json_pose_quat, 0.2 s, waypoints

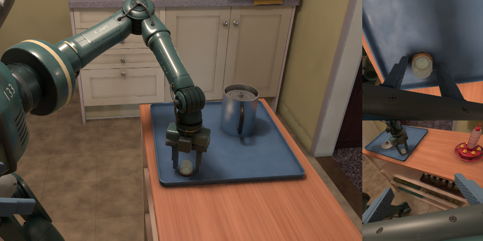R 306 -127 312, 37 76 -53, 92 -39 7, 110. L 385 365 30, 0 0 -100, 98 19 0, 52. Camera 709 -419 705, -34 78 -53, 91 42 4
{"right": {"position": [0.306, -0.127, 0.312], "rotation": [0.241, -0.721, -0.495, -0.419], "gripper": 0.110}, "left": {"position": [0.385, 0.365, 0.030], "rotation": [0.002, 0.638, 0.770, 0.000], "gripper": 0.052}}

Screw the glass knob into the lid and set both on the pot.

{"right": {"rotation": [0.241, -0.722, -0.495, -0.420]}, "left": {"rotation": [0.005, 0.638, 0.770, 0.003], "gripper": 0.012}}
